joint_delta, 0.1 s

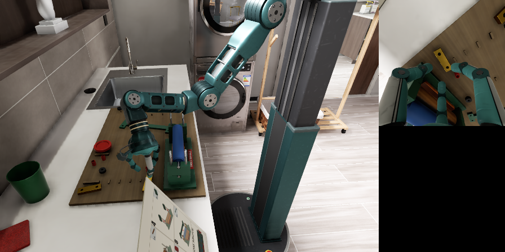R joints -18 33 71 41 -103 97, 512 213 97, 1 1 -100, 35 -94 0, 45, tips 0 -31 152, 27 15 153, -27 15 153. Torso joints 835. Base. Camera 409 816 672, -7 -83 -56, -100 10 -2

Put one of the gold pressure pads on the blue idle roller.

R500503513503487512501t500500500i501500500m500500500 B500500500
